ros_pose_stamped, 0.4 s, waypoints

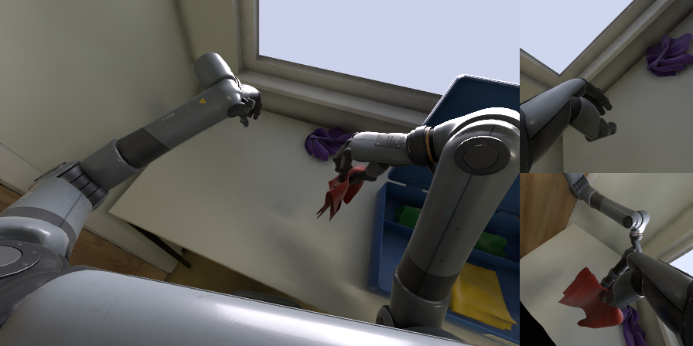R 405 -123 1002, 4 15 -99, 35 92 15, 0, tips 16 35 124, 24 51 125, 6 52 125, -13 47 121. L 627 133 925, 0 0 -100, -94 35 0, 24, tips 17 -26 123, 25 -67 124, 6 -67 124, -14 -68 121. Base. Head 10 56. Camera 120 12 1397, 55 10 -83, 17 -99 0
right_pose: {position: {x: 0.4053, y: -0.1228, z: 1.0022}, orientation: {x: 0.181, y: 0.980, z: 0.078, w: 0.007}}
right_gripper: {position: 0.0003}
right_thumb: {thumb_x: 0.0159, thumb_y: 0.0345, thumb_z: 0.1242}
right_index: {index_x: 0.0238, index_y: 0.0506, index_z: 0.1250}
right_middle: {middle_x: 0.0056, middle_y: 0.0520, middle_z: 0.1252}
right_ring: {ring_x: -0.0126, ring_y: 0.0473, ring_z: 0.1209}
left_pose: {position: {x: 0.6267, y: 0.1332, z: 0.9252}, orientation: {x: 0.571, y: -0.821, z: 0.000, w: 0.002}}
left_gripper: {position: 0.0244}
left_thumb: {thumb_x: 0.0171, thumb_y: -0.0265, thumb_z: 0.1234}
left_index: {index_x: 0.0254, index_y: -0.0675, index_z: 0.1244}
left_middle: {middle_x: 0.0056, middle_y: -0.0673, middle_z: 0.1243}
left_ring: {ring_x: -0.0144, ring_y: -0.0676, ring_z: 0.1205}
base: {forward: 0.0000, left: 0.0000, turn_left: 0.000}
head: {pan: 0.173, tilt: 0.978}

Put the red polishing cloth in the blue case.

right_pose: {position: {x: 0.4056, y: -0.1237, z: 1.0021}, orientation: {x: 0.181, y: 0.980, z: 0.078, w: 0.007}}
right_gripper: {position: 0.0000}
right_thumb: {thumb_x: 0.0203, thumb_y: 0.0645, thumb_z: 0.1116}
right_index: {index_x: 0.0228, index_y: 0.0328, index_z: 0.1170}
right_middle: {middle_x: 0.0056, middle_y: 0.0434, middle_z: 0.1206}
right_ring: {ring_x: -0.0121, ring_y: 0.0474, ring_z: 0.1204}
left_pose: {position: {x: 0.6261, y: 0.1321, z: 0.9260}, orientation: {x: 0.571, y: -0.821, z: -0.001, w: 0.001}}
left_gripper: {position: 0.0246}
left_thumb: {thumb_x: 0.0170, thumb_y: -0.0258, thumb_z: 0.1233}
left_index: {index_x: 0.0249, index_y: -0.0675, index_z: 0.1244}
left_middle: {middle_x: 0.0056, middle_y: -0.0681, middle_z: 0.1243}
left_ring: {ring_x: -0.0147, ring_y: -0.0680, ring_z: 0.1213}
base: {forward: 0.0001, left: -0.0001, turn_left: -0.222}
